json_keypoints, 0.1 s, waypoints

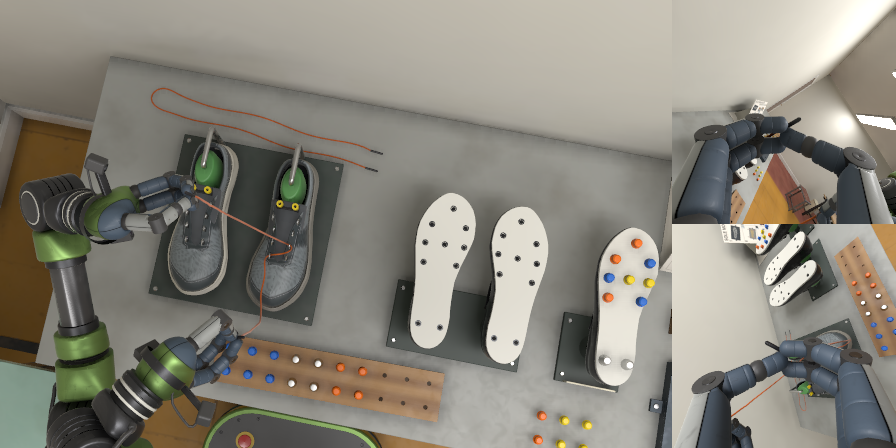R 450 78 433, 50 -54 -68, -71 19 -67, 0, tips 0 -5 128, 12 5 131, -12 4 130. L 614 161 474, 34 -93 12, -61 -12 78, 0, tips 0 5 128, 12 -5 130, -12 -5 129. Base. Camera 489 -66 1452, 13 4 -99, 19 -98 -1
{"right": {"points": [389.8, 142.6, 514.8, 456.8, 76.4, 439.7, 442.5, 80.2, 426.3], "thumb": [0.0, -4.8, 127.8], "index": [11.5, 4.8, 130.6], "middle": [-11.5, 4.2, 129.6]}, "left": {"points": [573.0, 272.9, 459.3, 607.9, 159.8, 481.5, 620.1, 162.3, 465.8], "thumb": [0.0, 4.6, 127.6], "index": [11.5, -5.3, 130.2], "middle": [-11.5, -4.6, 129.4]}, "base": [0.0, 0.0, 0.000]}

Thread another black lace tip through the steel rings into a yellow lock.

{"right": {"points": [389.3, 141.6, 515.1, 456.8, 76.3, 439.6, 442.6, 80.3, 426.1], "thumb": [0.0, -2.6, 127.0], "index": [11.5, 2.1, 128.9], "middle": [-11.5, 2.7, 128.7]}, "left": {"points": [572.9, 273.8, 459.8, 608.2, 160.7, 481.4, 620.4, 163.3, 465.8], "thumb": [0.0, 3.6, 126.8], "index": [11.5, -3.6, 128.6], "middle": [-11.5, -3.4, 128.8]}, "base": [-0.5, 0.2, 0.000]}
